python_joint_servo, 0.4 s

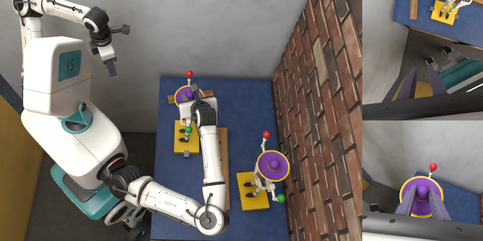R joints 137 70 -114 121 -60 54 -9, 445 -156 404, 39 61 -69, 84 -54 0, 34. L joints 141 34 -94 107 138 -101 53, 301 118 456, -1 0 -100, -39 -92 0, 30. Torso joints 393. Base. Camera -40 -561 1474, 33 30 -90, 69 -72 1
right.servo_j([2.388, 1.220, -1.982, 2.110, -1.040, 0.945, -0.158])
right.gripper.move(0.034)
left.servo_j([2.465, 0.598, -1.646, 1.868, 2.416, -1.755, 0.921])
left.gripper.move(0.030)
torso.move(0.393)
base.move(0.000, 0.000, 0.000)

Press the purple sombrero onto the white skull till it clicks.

right.servo_j([2.370, 1.229, -1.992, 2.128, -1.065, 0.924, -0.152])
right.gripper.move(0.000)
